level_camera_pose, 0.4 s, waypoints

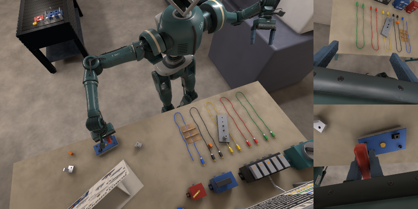R -333 900 306, 0 100 0, -88 0 -48, 16. L 551 704 786, -6 68 -73, -97 -23 -13, 110. Base. Camera 1025, -6 87 50, 100 7 0
R417725326500600500412500452016 L638676446494568427403477487110 B500500500

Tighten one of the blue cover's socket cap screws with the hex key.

R417725326500600499402500521000
